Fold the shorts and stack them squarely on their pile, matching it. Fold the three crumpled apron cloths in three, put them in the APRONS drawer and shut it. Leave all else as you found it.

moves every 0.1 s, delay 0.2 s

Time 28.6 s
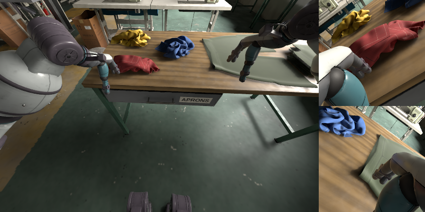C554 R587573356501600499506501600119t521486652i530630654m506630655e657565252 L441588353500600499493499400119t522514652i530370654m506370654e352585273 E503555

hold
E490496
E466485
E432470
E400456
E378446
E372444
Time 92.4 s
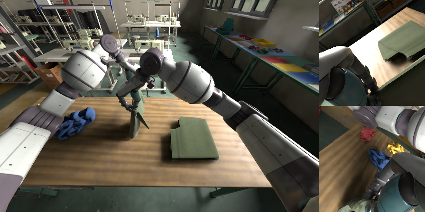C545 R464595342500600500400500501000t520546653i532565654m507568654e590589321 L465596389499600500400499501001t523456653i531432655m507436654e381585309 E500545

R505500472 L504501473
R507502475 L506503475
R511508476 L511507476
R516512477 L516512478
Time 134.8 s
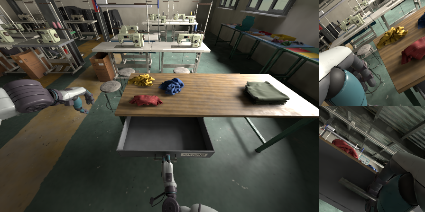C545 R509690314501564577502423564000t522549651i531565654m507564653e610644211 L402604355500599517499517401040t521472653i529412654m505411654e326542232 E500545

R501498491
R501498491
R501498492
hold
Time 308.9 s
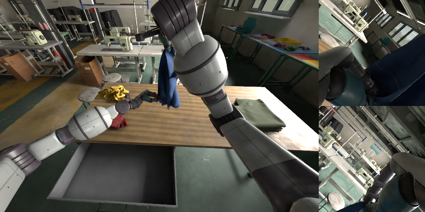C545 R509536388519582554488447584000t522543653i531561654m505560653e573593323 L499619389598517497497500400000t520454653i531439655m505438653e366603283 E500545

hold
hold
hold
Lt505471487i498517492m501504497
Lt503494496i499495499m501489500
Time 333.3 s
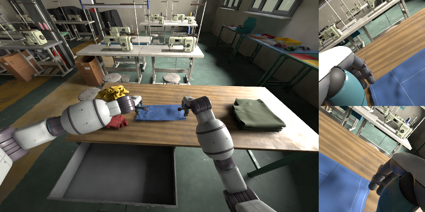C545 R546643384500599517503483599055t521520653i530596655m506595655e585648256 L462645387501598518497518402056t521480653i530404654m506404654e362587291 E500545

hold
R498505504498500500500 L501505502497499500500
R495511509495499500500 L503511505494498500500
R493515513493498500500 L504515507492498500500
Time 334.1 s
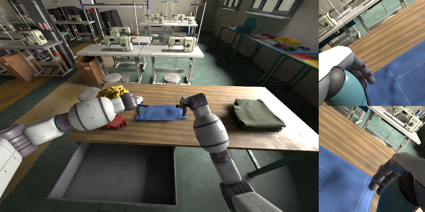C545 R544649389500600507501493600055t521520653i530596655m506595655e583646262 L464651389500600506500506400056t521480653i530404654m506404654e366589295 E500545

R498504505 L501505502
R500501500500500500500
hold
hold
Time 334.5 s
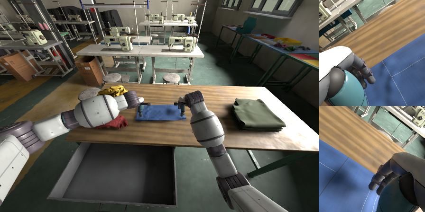C545 R542653392500600500499500600055t521520653i530596655m506595655e581644268 L465655391500600499502499400056t521480653i530404654m506404654e370589299 E500545

hold
R500501501
R501501501
hold
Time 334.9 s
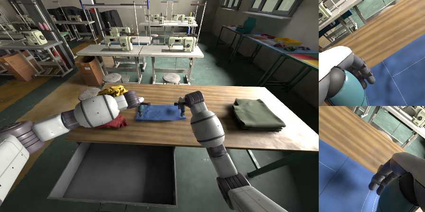C545 R542653392500600500499500600055t521520653i530596655m506595655e581645268 L465654391500600499502499400056t521480653i530404654m506404654e370589299 E500545

hold
hold
R500502500 L500502500
R499507500 L500506500
R499512500 L500511500500501500500
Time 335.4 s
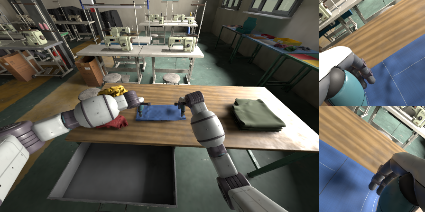C545 R543653392500600500499500600055t521520653i530596655m506595655e581645268 L465654391500600500502500400056t521480653i530404654m506404654e370589299 E500545

R500514500499499500500 L500513500
R500513500 L500514500
R500513500 L501513500
R500513499 L500512500
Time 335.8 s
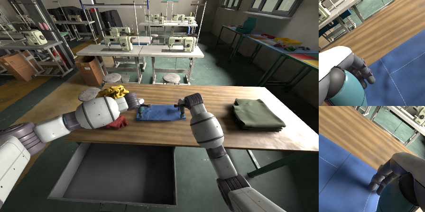C545 R543658392500600500498500600055t521520653i530596655m506595655e581645267 L465659391500600499501499400056t521480653i530404654m506404654e371590298 E500545

R500510500 L500508500501500501500
R500506500 L500506500
R500506499m500501500 L500505500500500500500
R500505499 L499506500
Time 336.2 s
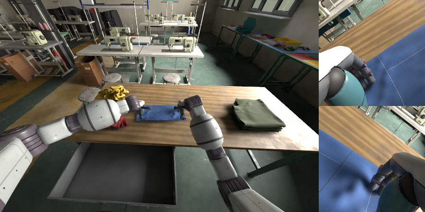C545 R542661392500600500498500600055t521520653i530595654m506595654e581646265 L465663391500600500501500400056t521480653i530404654m506404654e372593298 E500545

Lt501500500
L499505500
Lm500500501
L500504500
hold
Lm500501500
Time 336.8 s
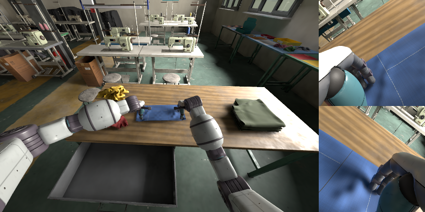C544 R542661392500600501498499600055t521520653i530596654m506596654e581646265 L465663391500600500501500400055t521480653i530404654m506404654e372593298 E500545

hold
Rm499501501
hold
Lt502501500
Rt500502500i500498500m500498500 Lt501498500i500502500m500503500
Rt500505500i500495500m500495500 Lt501496500i500505500m500505500
hold
R500504500t500505500i500495500m500495500 Lt500496500i500504500m500505500
Rt500504500i500496500m500495500 L499504501t500496500i500504500m500505500
R500505500t500504500i500495500 Lt501496500i500504500m500505500
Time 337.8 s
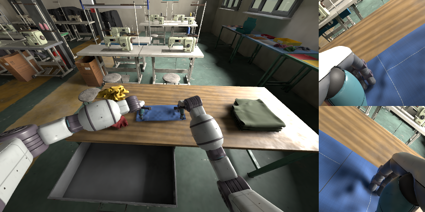C544 R542661392500600501498499600049t521523653i530593654m505592654e581646265 L465663391500600500501500400050t521479653i530408654m506408654e372593298 E500545

Rt500504500m500496500 Lt501495500i500504500m500505500
Rt500505500i500495500m500496500 Li500504500m500505500
Rt500505500i500495500m500496500 Lt501495500i500504500m500505500
Rt500505500i500495500m500496500 Lt500495500i500504500m500505500
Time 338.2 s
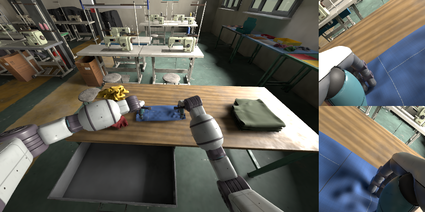C544 R542661392500600501498499600041t521527653i530589654m505588654e581646265 L465663391500600500501500400043t521477653i530412654m506413654e372593298 E500545

Rt501505500i500495500m500496500 Lt500495500i500504500m500505500
Rt501506500i500495500m500496501 Lt500494500i500504500m500505500
Rt500506500i500495500m500496501 Lt501494500i500504500m500505500
Rt500505500i500495500m500495500 Lt501493500i500504500m500505500
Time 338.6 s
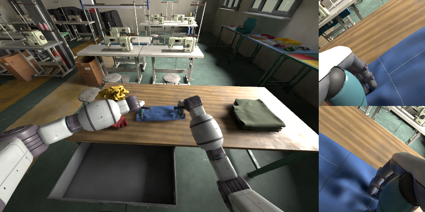C544 R542661392500600501498499600032t521531654i529584655m505583654e581646265 L465663391500600499501499400035t521474653i530417654m506419654e372593298 E500545

Rt500506500i500494500m500494500 Lt501493500i500504500m500505500
Rt500506500i500494500m500495500 Lt500493500i500504500m500505500
Rt500506500i500494500m500495500 Lt500493500i500504500m500505500
Rt500507500i500494500m500495500 Lt500492499i500504500m500505500
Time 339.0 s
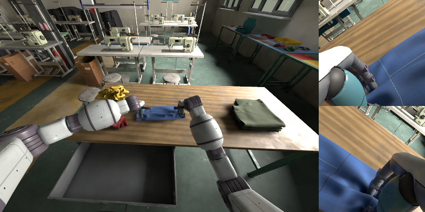C544 R542661392500600501498499600019t521538654i529578655m506577655e581646265 L465663391500600499501499400024t521469654i530423654m506426655e372593298 E500545

Rt500507499i500493500m500495500 Lt501492499i500505500m500506500
Rt500508499i500493499m500494500 Lt501492499i500505500m500506499
Rt500506499i500498499m500494500 Lt501498500i500505500m500506500
Rt500502499m500494499 Li500506500m500501500
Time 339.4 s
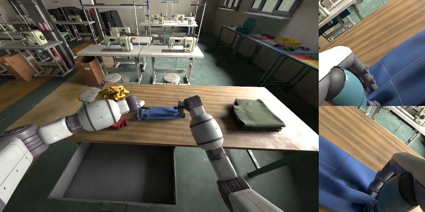C544 R542661392500600501498499600010t521543654i529573656m505572655e581646265 L465663391500600500501500400015t521464654i530427655m506430655e372593298 E500545

Rt501512496i500491497m501496498 Li500506499
R500505500t503526491i500482494m501492496 Li500507499m500500499
Rt505538484i499475490m501489494 Li500507499
Rt505539482i499477489m501488493
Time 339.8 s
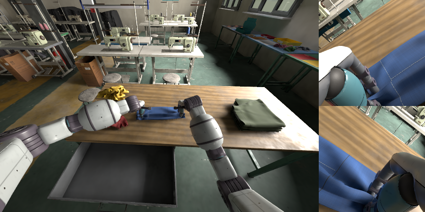C544 R542661392500600500498500600005t521544654i530570655m505569655e581646265 L465663391500600500501500400011t521464654i530432655m506433655e372593298 E500545

Rm501488494 Lt501487497i499507497m500504498
R500505500 Lt502473492i499514493m501509496
R501505500 Lt504461485i498521489m501512494
Lt504464484i498523488m501511494
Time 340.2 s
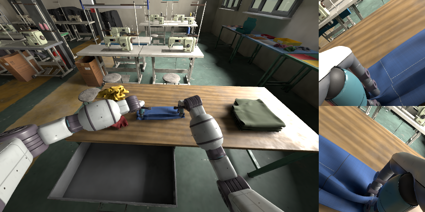C544 R542661392500600500498500600000t522547653i530567654m506567653e580646266 L465663391500600500501500400004t522460653i530437654m506435654e372593298 E500545

Lt504465485
Lm501512495
Li497525489
Lt504465485i497525488m501513494
Lt504464485i497526488
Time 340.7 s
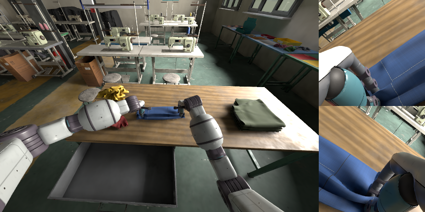C544 R542661392500600500498500600000t521547653i529567654m506567653e581646266 L465663391500600500501500400000t522456653i531436655m506435654e372593298 E500545

Lt504463484
Lm500513494
Li498526488
Lt504462484
R501506500 Li498527487m501513493
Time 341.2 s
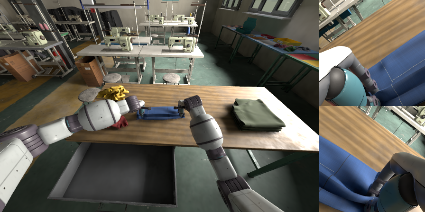C544 R542661392500600500498500600000t521547653i529567654m506567653e581646266 L465663391500600500501500400000t522457653i531437655m507436654e372593298 E500545

L499505499t505461483m501513493
R501505500
hold
hold
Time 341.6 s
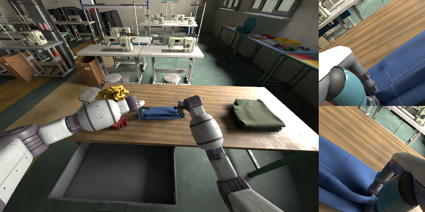C544 R542661392500600500498500600000t521547653i529567654m506567653e580646266 L465662391500600500501500400000t522458653i530437655m507438654e372593298 E500545

hold
L499505500
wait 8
R501501501500500500500 L499501500500500500500
R501496501502500500500 L499497501502500501500
R501490502503501500500 L500490502503500501500
R501484502504501500500 L500483502504500500500
R500480502505500500500 L500479502505500500500
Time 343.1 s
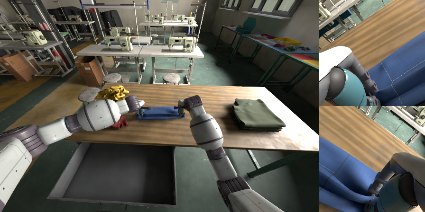C545 R542660392500600501498499600000t521547653i529567654m506568653e581646265 L465662391500600501501501400000t522458653i530437655m507438654e371593297 E500545

R500481502505500500500i500477489 L500481501505500500500
R500486502504500500500 L501486501504500500500
R500490501 L500491501
R500496500501500500500
